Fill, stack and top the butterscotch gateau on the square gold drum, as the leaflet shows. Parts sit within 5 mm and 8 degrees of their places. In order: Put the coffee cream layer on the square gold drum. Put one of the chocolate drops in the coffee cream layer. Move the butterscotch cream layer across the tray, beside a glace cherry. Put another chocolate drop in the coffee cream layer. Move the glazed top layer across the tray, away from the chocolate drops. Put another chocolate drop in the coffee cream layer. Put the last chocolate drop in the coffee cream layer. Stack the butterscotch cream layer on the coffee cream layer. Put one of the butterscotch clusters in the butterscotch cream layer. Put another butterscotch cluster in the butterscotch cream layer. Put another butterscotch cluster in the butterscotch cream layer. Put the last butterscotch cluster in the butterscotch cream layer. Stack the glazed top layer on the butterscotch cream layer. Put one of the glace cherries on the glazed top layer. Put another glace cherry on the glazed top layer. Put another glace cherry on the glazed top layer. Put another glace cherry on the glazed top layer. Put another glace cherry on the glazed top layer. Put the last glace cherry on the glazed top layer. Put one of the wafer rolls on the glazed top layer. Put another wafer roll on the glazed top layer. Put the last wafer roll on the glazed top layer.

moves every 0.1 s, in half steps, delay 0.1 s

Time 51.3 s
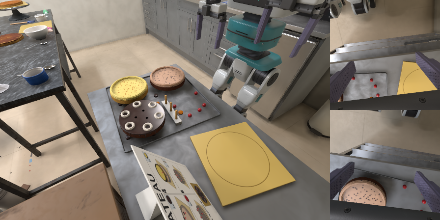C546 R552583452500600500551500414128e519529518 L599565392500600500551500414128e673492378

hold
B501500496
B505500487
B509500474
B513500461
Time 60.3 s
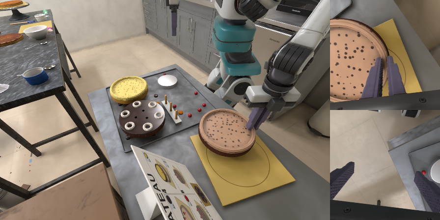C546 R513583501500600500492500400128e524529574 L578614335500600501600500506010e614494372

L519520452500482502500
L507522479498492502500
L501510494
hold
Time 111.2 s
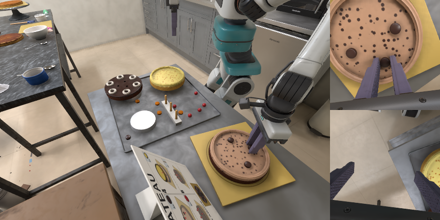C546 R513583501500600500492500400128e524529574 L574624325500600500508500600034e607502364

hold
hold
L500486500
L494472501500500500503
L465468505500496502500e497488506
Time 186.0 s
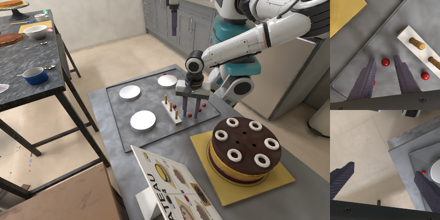C546 R513583501500600500492500400128e524529574 L525631372500600500403500525038e588527354

L500498500500500500478
hold
hold
hold
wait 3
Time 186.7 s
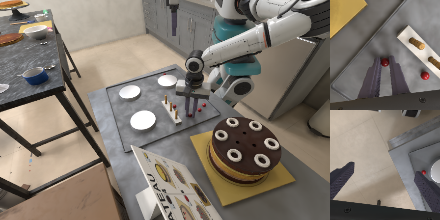C546 R513583501500600500492500400128e524529574 L525631372500600500403500525017e588527354

hold
L498488500
L498472500
L500448500
L502432500
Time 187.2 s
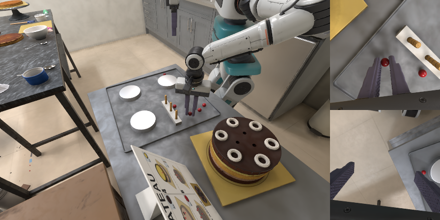C546 R513583501500600500492500400128e524529574 L525625372499600500403499525017e591524354

L500424500
L500424500
L500424500e524490503
L500428500e518498503
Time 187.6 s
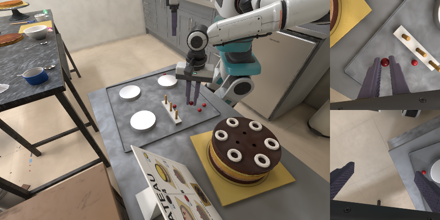C546 R513583501500600500492500400128e524529574 L525607372499600500403499525017e596520356

L500446500
L500466500
L500484500
L500496500
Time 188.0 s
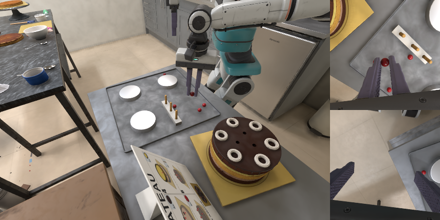C546 R513583501500600500492500400128e524529574 L525599372500600500403500525017e598520356

hold
hold
L512500488
L528498472
L552496447
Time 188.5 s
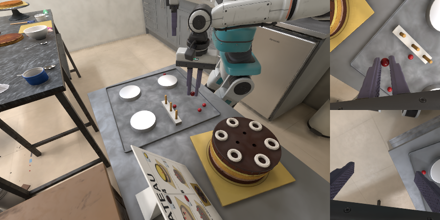C546 R513583501500600500492500400128e524529574 L527599370500600500403500525017e601517357

L571496427
L583496415
L588494410e572480535
L590494408e564492531
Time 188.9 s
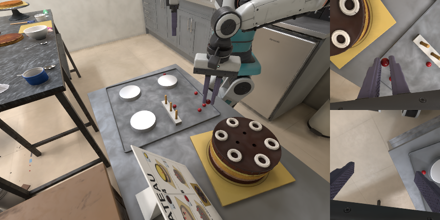C546 R513583501500600500492500400128e524529574 L546598351499600500403499525017e617510364

L592496408
L592496408
L588494408
L585496413e523512509
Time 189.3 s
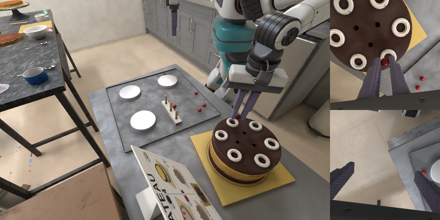C546 R513583501500600500492500400128e524529574 L566597330499600501403499525017e627510370

L578496420e518516505
L557496442
L535498465
L514500484
